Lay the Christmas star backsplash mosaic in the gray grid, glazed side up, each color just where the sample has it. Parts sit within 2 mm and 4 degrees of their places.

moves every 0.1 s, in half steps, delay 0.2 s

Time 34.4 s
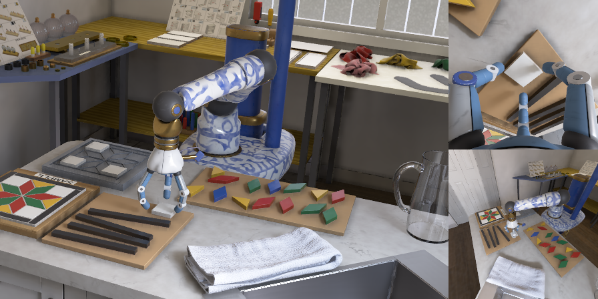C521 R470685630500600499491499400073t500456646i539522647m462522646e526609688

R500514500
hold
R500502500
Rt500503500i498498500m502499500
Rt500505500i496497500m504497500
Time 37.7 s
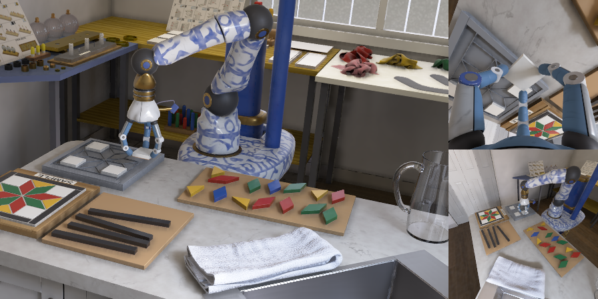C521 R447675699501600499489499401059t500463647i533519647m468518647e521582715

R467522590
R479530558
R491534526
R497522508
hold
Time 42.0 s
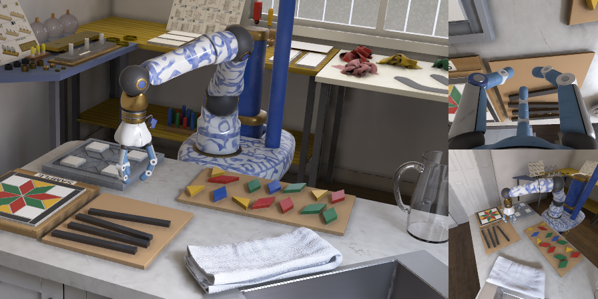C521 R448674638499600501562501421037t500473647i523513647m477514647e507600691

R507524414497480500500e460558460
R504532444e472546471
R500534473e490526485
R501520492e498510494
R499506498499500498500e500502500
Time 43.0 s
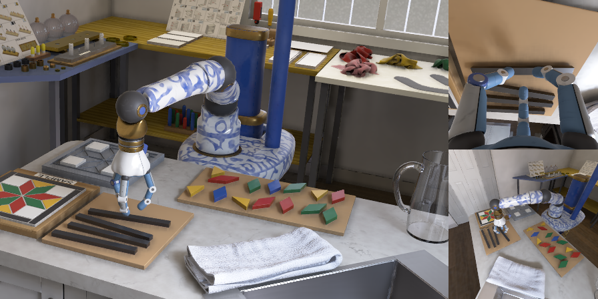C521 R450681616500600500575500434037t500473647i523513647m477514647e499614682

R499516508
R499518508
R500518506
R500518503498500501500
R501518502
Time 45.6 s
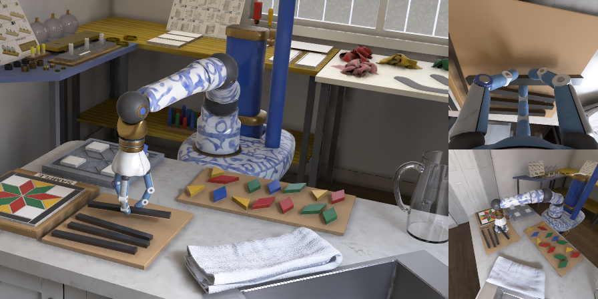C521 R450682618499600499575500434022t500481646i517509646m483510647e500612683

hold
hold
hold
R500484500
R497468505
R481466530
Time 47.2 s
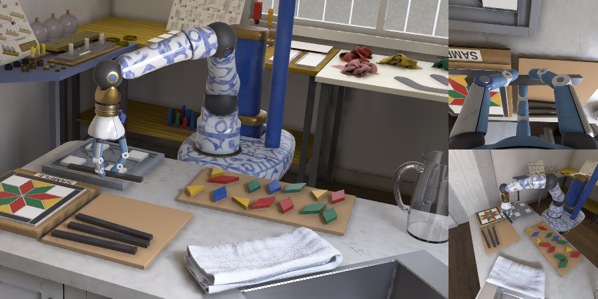C521 R427674656498600495568497427023t500481646i517510646m483510647e496593698

R446508587498506501500
R447514583500506500500e469494511
R454522572500506500500
R470530545
R487530519
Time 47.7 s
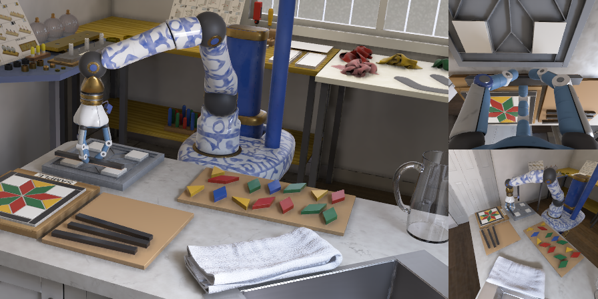C521 R412677679498600493563496423023t500481646i517510646m483510647e488589703

R498520504
hold
hold
R500498500
R500500500
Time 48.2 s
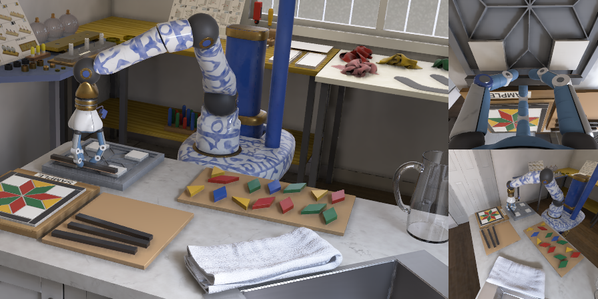C521 R410682683497600493563496422023t500481646i517510646m483510647e486590702

R499508498501500502500
R497516500
R499518498
R500516500498500501500
R500510503
Rt500502499i496500498m506495497
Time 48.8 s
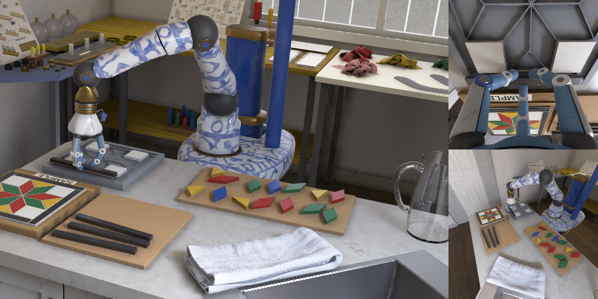C521 R409686683497600494563497422023t500481646i517510646m483510647e485592701

Rt500501500i499500500m502498499
Rt500499500i501500500m499500500
Rt500499500i501501500m499501500
Rt500498500i502501500m499501500
Rt500497500i502502500m498501500
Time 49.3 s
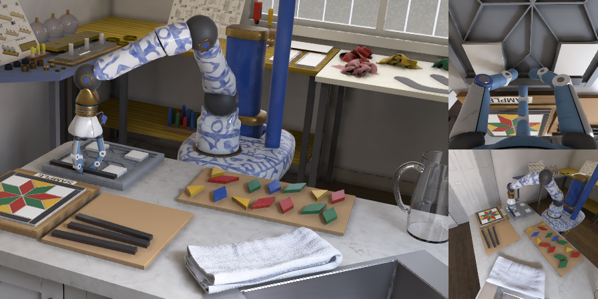C521 R409686683496600493563497422025t500480647i517510647m482510647e485592701

Ri502502500m498501500
hold
Rt500499500
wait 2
R500486500m500500499
R502470496t500497500i502501500m498501499
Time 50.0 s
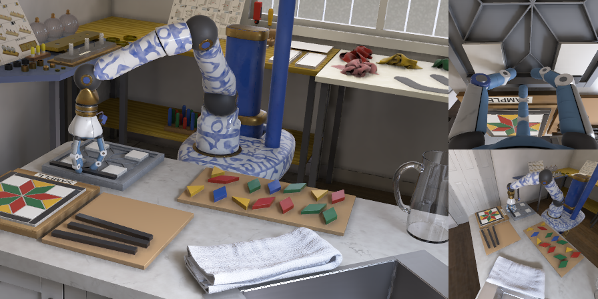C521 R409686683496600493563497422031t500477646i520512647m479512647e485592701

R506458482t500494500i505503500m495503499e517494501
R513452463e521498497
R523462438498502501500m497502500e523502493
R531474417496502501500e525508486
R535486409e521516479
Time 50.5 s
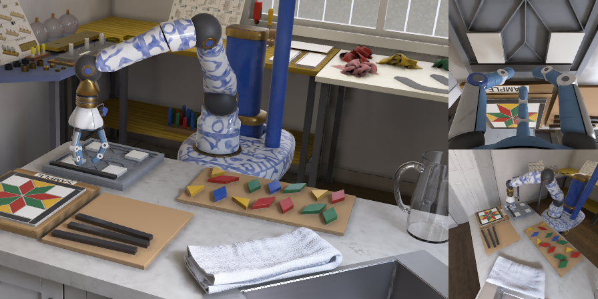C521 R411677677496600493563497422040t500472646i524514647m476514646e489590701

R535492406496502501500e519520476
R534496405e517522474
R536496405496502501500e513526473
R535500406493502501500e512528474
R533500407
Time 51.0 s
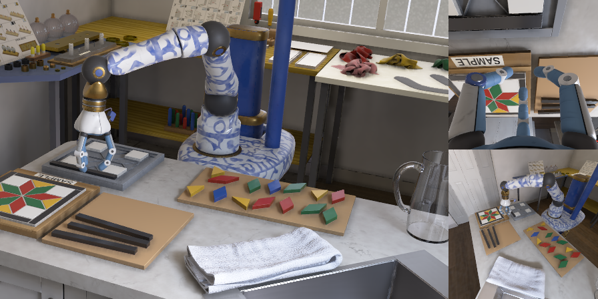C521 R421673649494599490561496421042t500471646i525515647m475514646e494596694

R533500407496500501500
R533502407494502502500
R533502407493502501500
R535502406493502501500
R534506405
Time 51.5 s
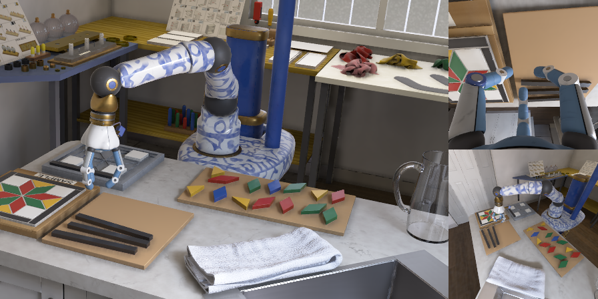C521 R430674623493599486560493420042t500471646i525515647m475514646e494606687

R532510409496502501500
R529522414493502501500
R525530425
R514534456
R502534485
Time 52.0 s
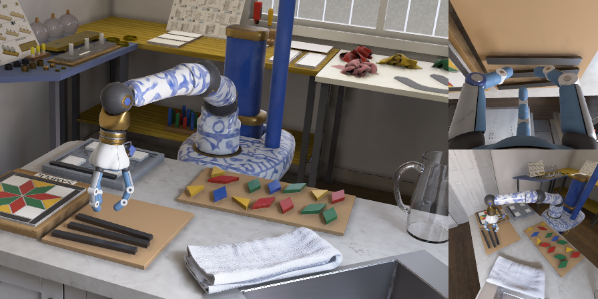C521 R438677600491598483559491419042t500471646i525515647m475514646e486624679

R500520497
hold
hold
hold
R496506498
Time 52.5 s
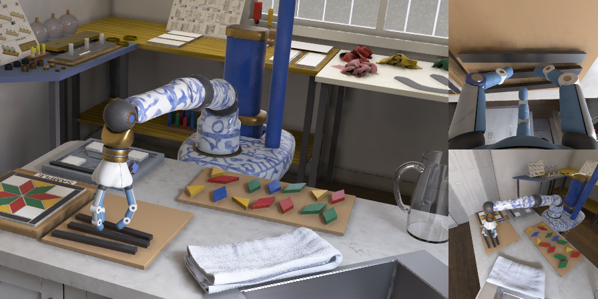C521 R439683596492598482559490419042t500471646i525515647m475514646e485627678

R496514498
R498514504
R504508510e521490497
R506502516502500499500e526488499
R509498519504500499500
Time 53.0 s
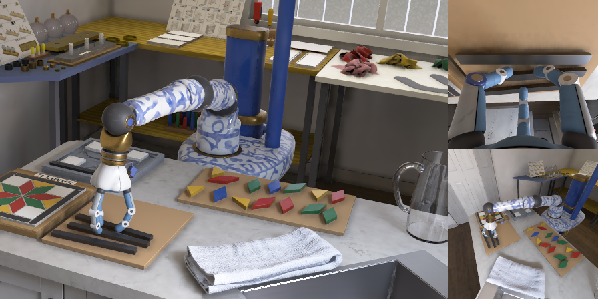C521 R439685597492598482559490420042t500471646i525515647m475514646e487626678

R505488512
R501480504
R502484509504500499500
R507492518509500495500
R512500526515500493500
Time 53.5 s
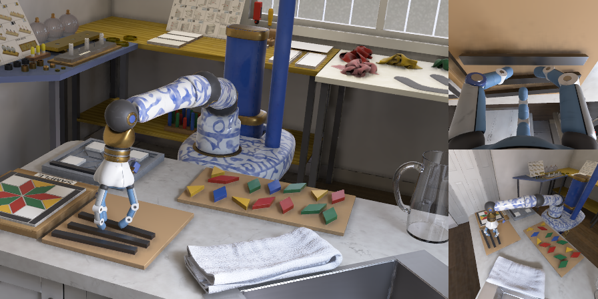C521 R440683600492598484559492419042t500471646i525515647m475514646e489624678

R513504531519500491500
R514504528518500493500
R511506522512500495500
R506504513506500498500
hold
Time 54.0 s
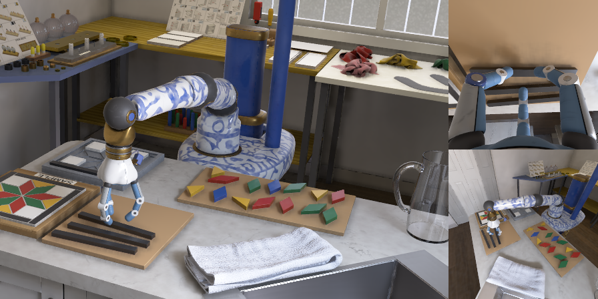C521 R444684608499600498558499419042t500471646i525515647m475514646e488625678

hold
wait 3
R500500500
hold
R500502500
hold
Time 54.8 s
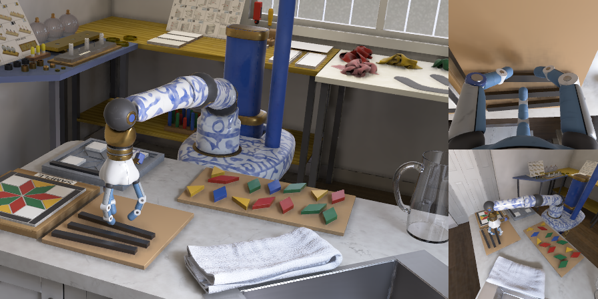C521 R444684608499600499558500419042t500471646i525515647m475514646e487625678

hold
hold
R501488502
R501476502
R500460500
R499456498t500501500i498499500m501499500
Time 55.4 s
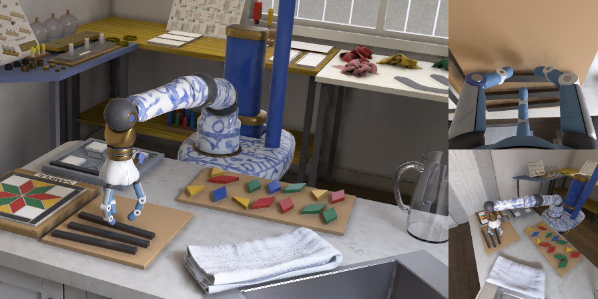C521 R445682608499600499558500419042t500471646i525515647m475514646e487624678

R497482497t500503500i496497499m504498499
R498514494t500501500i499499500m501499500
R496528493t500502499i497498499m503498499
R498526494t500500501i501500501m499500501
R499514498t500500501
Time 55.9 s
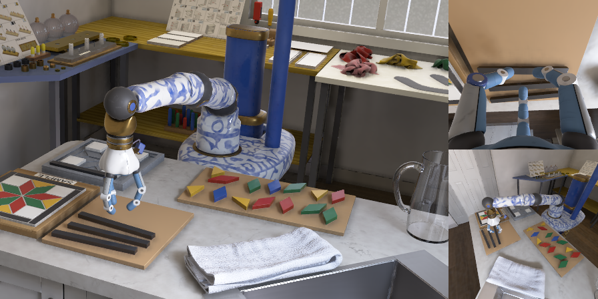C521 R444679607499600499558500419037t500473646i523513646m477513646e483626678

R499504498t500499501m499501501
hold
R500500500
hold
R501506502
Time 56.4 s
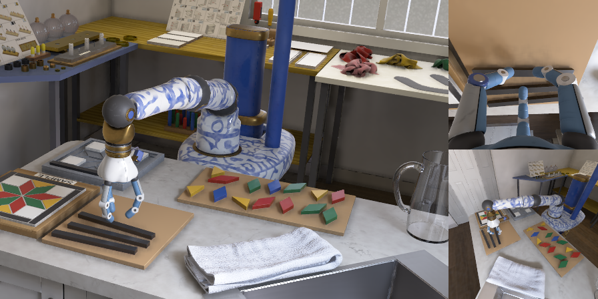C521 R444682607499600499558500419038t500473647i524513647m477513647e483627678

R500514503502500499500
R500518503
R500520503
R501518502
R500516500
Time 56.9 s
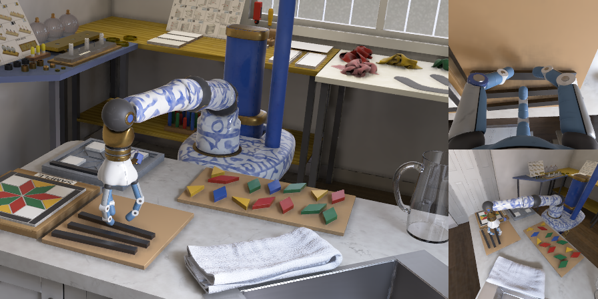C521 R444685607500600500558500419038t500473647i524513647m477514647e484628678

R498510501
hold
hold
Rt500504500i496498500m503498500
Rt500506500i494497500m508496500
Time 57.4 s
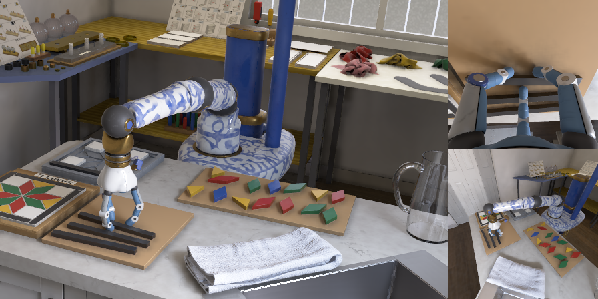C521 R444688607500600500558500419038t500473647i524513647m477514647e485628677

R500500500t500506500m507496500
Rt500506500i494497500
Ri497498499
Rt500504498i495497497m505497497
Rt500504497i494496496m507496496
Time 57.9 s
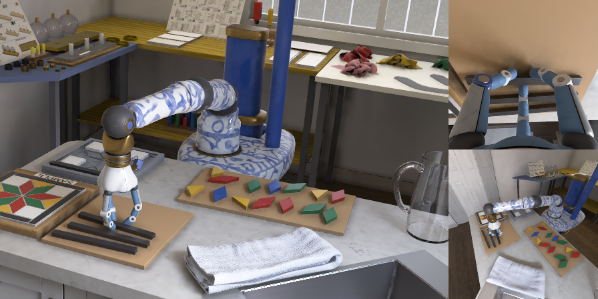C521 R444688607500600500558500419025t500480647i518510647m482511647e485628677

Rt500506498i493496497m508495497
hold
hold
Rt500505498
R500498500
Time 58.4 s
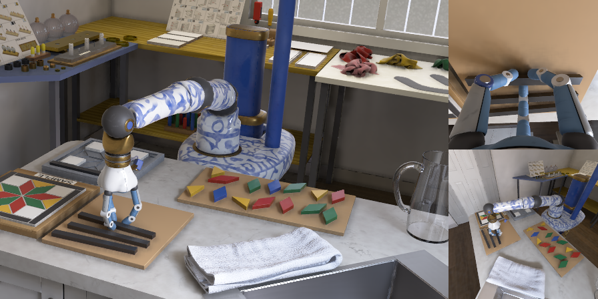C521 R444688607500600500558500419022t500481647i516508646m483510647e485628677

R500488500i494498498
R500476500
R500472500
R498472501
R498482501
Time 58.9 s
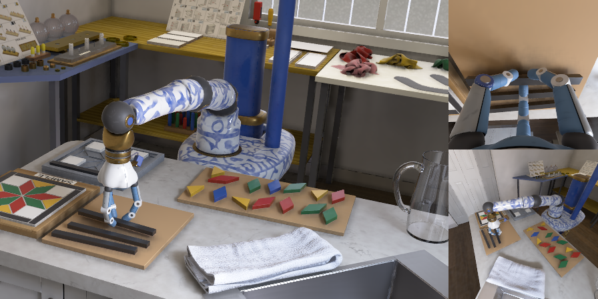C521 R444684607500600500558500419021t500482647i516508646m483510647e484627678

hold
Rt500504498i494499498m508494496
hold
R501496502
R501484502
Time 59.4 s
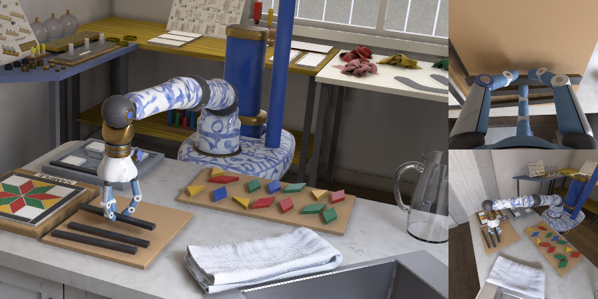C521 R444682607500600500558500419022t500482646i516508646m483510647e483627678

R498470507500502500500i494497497m508495496
R485468534500506500500e527462506
R472472562500512500500
R468478579500522500500
R464486584501532502500
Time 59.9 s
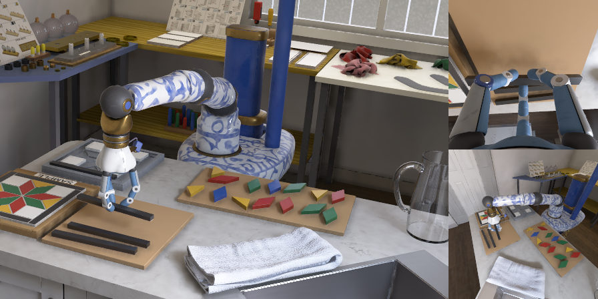C521 R441676614500600499554499416021t500481646i516508646m483510647e488619680

R466492583503536503500
R466494583503536503500
R465496581501536502500
R465498581501536502500e514474517
R465500581501538502500e512480514
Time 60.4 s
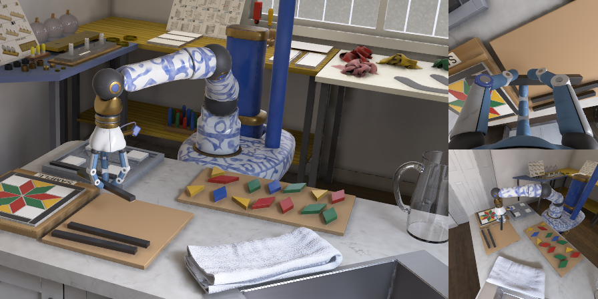C521 R431674637499600499525500403021t500481646i516508646m483510647e496605687

R466500580501536502500e506482513
R463498582501536502500t500505498i494499498m507495497
R463498582501536502500
R465498581501536502500
R465498581501536502500
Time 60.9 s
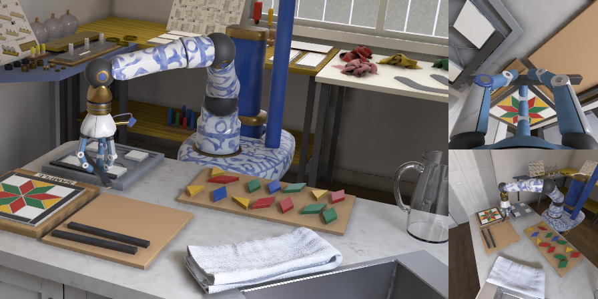C521 R422674660498600500490499401021t500481646i516508646m483510647e497599692

R466498580501536502500e491494505
R465498581501536502500e490498504
R465500581501536502500
R465500581501538502500
R465500581500538503500
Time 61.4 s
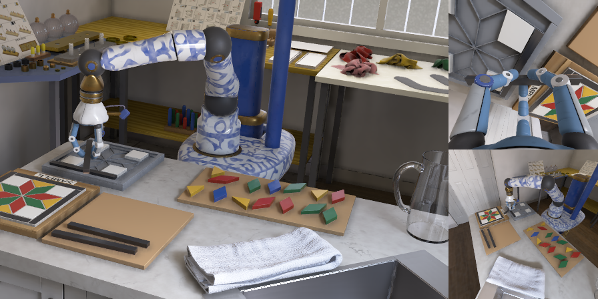C521 R413674682497600500456499410021t500481646i515508646m483510647e494597694

R466502580500536503500e474500504
R465504581501534502500e469506501
R465508581501534502500e463506503
R465514581498530501500e460506506
R468520576498522501500
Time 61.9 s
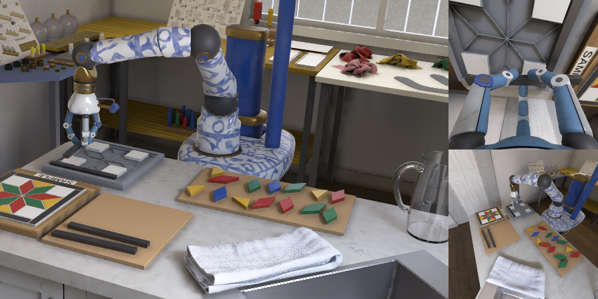C521 R403675705496600501428498430021t500482646i515508646m483510647e485597696

R480528550501512502500
R490532522
R498520507
hold
hold
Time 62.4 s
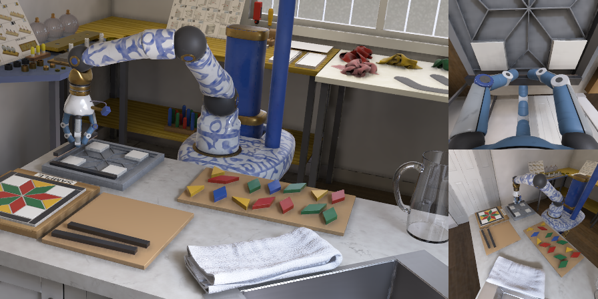C521 R398682717495600502421497438021t500482646i515508646m483510647e478599697

hold
hold
hold
R499508498500498500500
R499518498
R500520500500498500500
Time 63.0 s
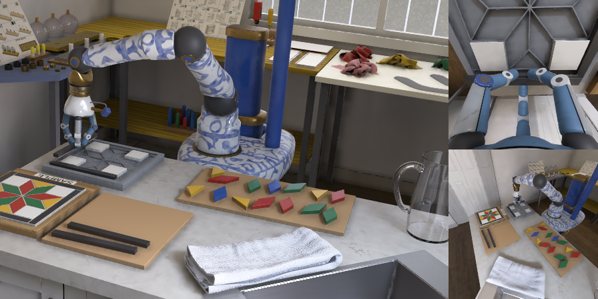C521 R398683717495600502422497438021t500482646i515508646m483510647e478599697

R500518500
hold
R501502502t500504498i495498497
R501502502t500502499i497499499m505497498
Rt500498500i502502500m500500499
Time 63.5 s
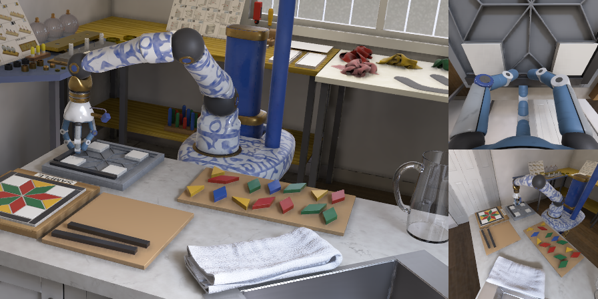C521 R398686717495600502422497437021t500482646i516508646m483510647e477600696

Rt500495500i504504500m497501499
Ri505504500m496502499
Rt500496500m496502500
hold
R500500500t500497501m499500501
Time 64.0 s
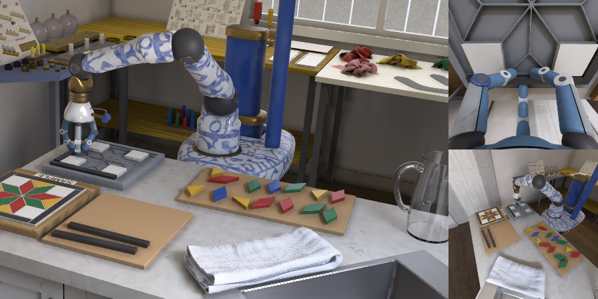C521 R398687717495600502422497437031t500477646i521512646m479512646e477600696

Rt500497501i500500501
Rt500497501i499500500
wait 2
R500486500m500501500
R500470497t500494501i503502500m498503500e508492503
R507456478497496500500t500495500i505503500m496503500e521488503
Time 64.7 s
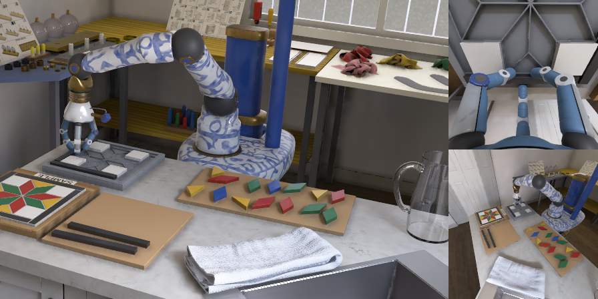C521 R398685717495600502422497437032t500475647i520512646m479511647e477599696

R516450454497490500500t500497500e531486502
R525460431497480500500e540486500
R529476414496470501500e541488499
R531486407494466502500e538490498
R532492406494464502500e536492498
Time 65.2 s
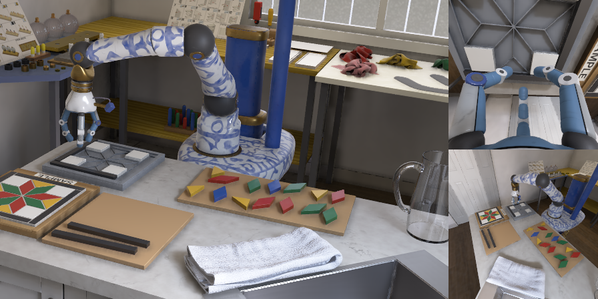C521 R404675700494600498435495424042t500471647i525515646m475514647e486596696

R531496407494464502500e530496498
R531498407494464502500e527498498
R532500409493466504500e523500496
R533500407494464505500e522502494
R533500407494464505500e518506493
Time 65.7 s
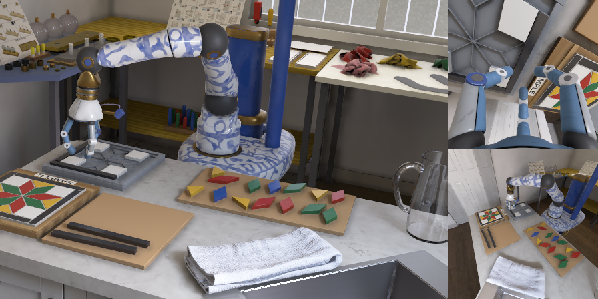C521 R412674674493599491464489407042t500471647i525515646m475515647e494595695

R531500407494464505500e513508491
R531500407494464505500e511510491
R531500407494464505500e509512489
R531500407494466508500e508514488
R531500407494466508500e507516486
